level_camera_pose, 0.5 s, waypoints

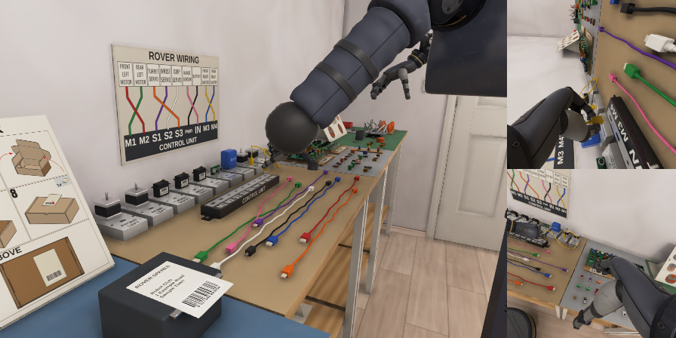R 492 46 1247, -19 94 -28, -84 0 55, 96, tips 15 -12 123, 21 106 124, 4 106 125, -13 107 122, -28 104 102. L 52 266 1084, -63 65 42, -47 10 -87, 4, tips 15 -32 125, 16 -58 126, 7 -44 65, -10 -42 57, -22 -42 52. Base. Camera 335, 0 25 97, 100 -2 0
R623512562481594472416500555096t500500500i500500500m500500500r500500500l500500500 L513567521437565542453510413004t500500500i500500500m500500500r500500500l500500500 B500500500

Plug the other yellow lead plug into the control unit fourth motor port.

L513569521436565540453508412000t501490498i501509497r500499500
